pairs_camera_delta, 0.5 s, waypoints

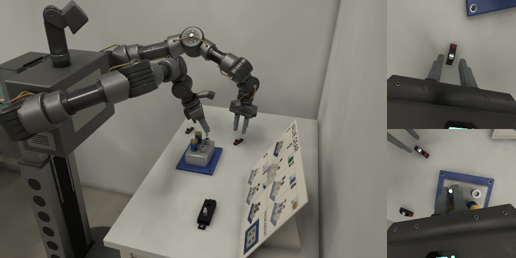R 52 -3 1391, 45 75 49, 9 50 -86, 10. L 203 2 1518, -11 92 38, -76 -32 56, 32. Base. Camera 830, 0 -87 -50

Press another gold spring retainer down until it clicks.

R: position x=+0 y=+3 z=+2 rotation rx=+0.1 ry=+0.1 rz=-0.1 grip=-10 | L: position x=+0 y=+5 z=+3 rotation rx=+0.0 ry=+0.3 rz=-0.1 | base forward=+0 left=+0 turn_left=+0.0
